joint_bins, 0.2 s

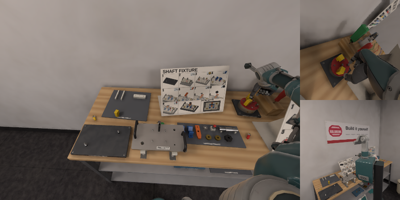R joints 87 79 -111 46 69 -56 70, 399 -800 146, -2 0 -100, 1 -100 0, 23, tips 15 21 124, 15 73 126, 6 43 74, -10 40 66, -21 39 60. Torso joints 823. Base. Head -20 47. Camera 127 -35 664, 64 -23 -73, -34 -94 0

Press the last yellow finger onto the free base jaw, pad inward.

134 135 129 145 115 124 140 48 129 132 127 129 123 127 128 128 128 128 128 128 128 128 128 128 128 128 128 128 128
